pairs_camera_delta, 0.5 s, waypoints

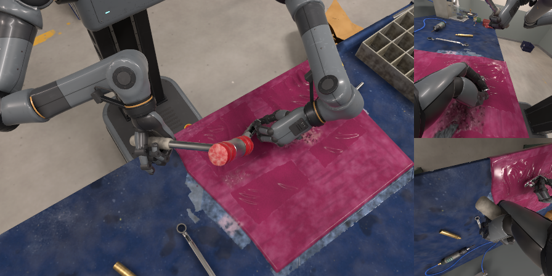R -126 77 770, -8 99 -8, 56 11 82, 0, tips 21 58 111, 25 42 66, 6 40 66, -12 28 59. L 143 -38 939, -51 -12 85, 60 -76 25, 0, tips 17 -41 122, 24 -54 124, 6 -53 123, -14 -43 56. Camera 862, 0 -45 -89

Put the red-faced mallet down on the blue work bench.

R: position x=-14 y=-12 z=+17 rotation rx=+15.8 ry=+11.0 rz=+10.3 thumb thumb_x=+2 thumb_y=+7 thumb_z=-4 index index_x=+0 index_y=+0 index_z=-5 middle middle_x=+0 middle_y=+1 middle_z=-4 ring ring_x=+0 ring_y=+0 ring_z=-1 | L: position x=-1 y=+1 z=+2 rotation rx=+0.3 ry=+0.3 rz=+0.0 thumb thumb_x=+6 thumb_y=-35 thumb_z=-22 index index_x=-1 index_y=+12 index_z=-5 middle middle_x=+0 middle_y=+21 middle_z=-15 ring ring_x=+0 ring_y=+0 ring_z=+0
